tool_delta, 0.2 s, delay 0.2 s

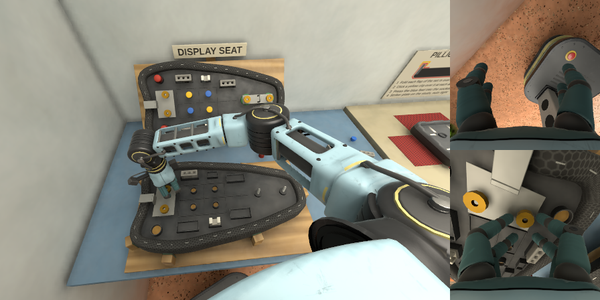R -185 565 308, 8 100 4, -47 0 88, 33, tips 19 -25 130, 19 25 131, -19 20 129, -19 -20 129. L -284 967 -219, 0 100 0, 54 0 84, 112, tips 19 66 131, 19 -66 131, -19 -66 131, -19 66 131. Base. Head -29 50. Camera 1451, 0 77 64, 100 0 0

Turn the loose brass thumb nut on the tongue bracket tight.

R502510499494500434491t500507501i500499500m500498502r500502502 L500500500500500500500 B500500500
